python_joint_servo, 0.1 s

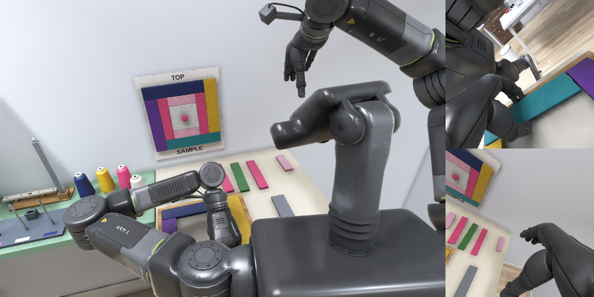R joints 145 12 -70 79 -88 112 -112, 437 -5 413, 0 0 -100, 100 0 0, 96, tips 15 -12 123, 21 106 124, 4 106 125, -13 107 122, -28 104 102. L joints 92 61 -81 133 131 -97 -94, 230 209 26, -14 -4 -99, 97 18 -14, 40, tips 15 -19 124, 24 -74 125, 6 -74 125, -10 -43 56, -22 -42 51. Torso joints 152. Base. Camera -176 178 640, 84 1 -55, -3 -100 -7
right.servo_j([2.535, 0.213, -1.223, 1.383, -1.534, 1.956, -1.949])
right.gripper.move(0.096)
right.move_thumb(0.015, -0.012, 0.123)
right.move_index(0.021, 0.106, 0.124)
right.move_middle(0.004, 0.106, 0.125)
right.move_ring(-0.013, 0.107, 0.122)
right.move_little(-0.028, 0.104, 0.102)
left.servo_j([1.604, 1.065, -1.420, 2.317, 2.292, -1.699, -1.645])
left.gripper.move(0.040)
left.move_thumb(0.015, -0.019, 0.124)
left.move_index(0.024, -0.074, 0.125)
left.move_middle(0.006, -0.074, 0.125)
left.move_ring(-0.010, -0.043, 0.056)
left.move_little(-0.022, -0.042, 0.051)
torso.move(0.152)
base.move(0.000, 0.000, 0.000)

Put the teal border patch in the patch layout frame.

right.servo_j([2.535, 0.212, -1.223, 1.382, -1.534, 1.956, -1.949])
left.servo_j([1.602, 1.064, -1.422, 2.316, 2.291, -1.699, -1.646])
left.gripper.move(0.026)
left.move_thumb(0.015, -0.018, 0.124)
left.move_index(0.024, -0.073, 0.125)
left.move_middle(0.006, -0.073, 0.125)
left.move_ring(-0.010, -0.044, 0.056)
